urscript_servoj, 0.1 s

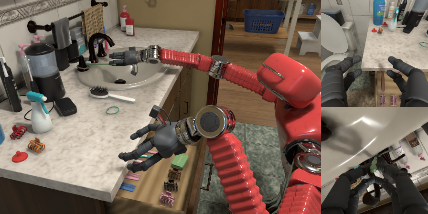R joints 130 25 -85 49 45 -37 -15, 1004 -267 891, 97 -3 -23, 14 87 48, 6, tips 18 -12 147, 18 10 146, -18 5 145, -18 -4 145. L joints 118 74 -40 114 -106 88 -56, 629 420 937, 85 0 -53, 0 -100 0, 62, tips 18 39 147, 18 -39 147, -18 -39 147, -18 39 147. Torso joints 51. Camera 413 917 1392, 23 -82 -52, -96 -27 -1
servoj([2.2607, 0.4354, -1.4842, 0.8560, 0.7878, -0.6521, -0.2546]) # right
rq_move(243) # right
set_thumb([0.018, -0.012, 0.147]) # right
set_index([0.018, 0.010, 0.146]) # right
set_middle([-0.018, 0.005, 0.145]) # right
set_ring([-0.018, -0.004, 0.145]) # right
servoj([2.0612, 1.2962, -0.7017, 1.9983, -1.8421, 1.5419, -0.9796]) # left
rq_move(130) # left
set_thumb([0.018, 0.039, 0.147]) # left
set_index([0.018, -0.039, 0.147]) # left
set_middle([-0.018, -0.039, 0.147]) # left
set_ring([-0.018, 0.039, 0.147]) # left
set_torso([0.051])

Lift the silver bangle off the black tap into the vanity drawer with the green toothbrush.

servoj([2.2584, 0.4388, -1.4943, 0.8704, 0.7546, -0.6521, -0.2473]) # right
rq_move(255) # right
set_thumb([0.018, 0.020, 0.128]) # right
set_index([0.020, -0.033, 0.113]) # right
set_middle([-0.018, -0.033, 0.115]) # right
set_ring([-0.018, 0.035, 0.114]) # right
rq_move(128) # left
